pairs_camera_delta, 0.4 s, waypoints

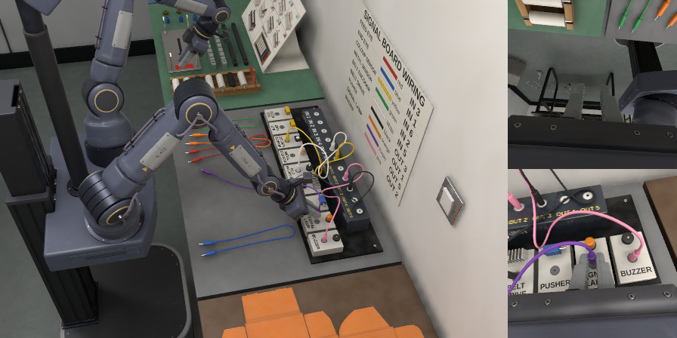R 179 125 1585, 68 43 60, 13 73 -67, 10. L -242 -363 1839, -57 64 51, 21 72 -66, 22. Base. Camera 1328, 3 -68 -73

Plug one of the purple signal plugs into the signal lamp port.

R: position x=+0 y=+2 z=+2 rotation rx=+0.0 ry=+0.1 rz=-0.1 grip=-10 | L: position x=+0 y=+0 z=+1 rotation rx=+0.1 ry=+0.0 rz=+0.0 | base forward=+0 left=+0 turn_left=+0.0
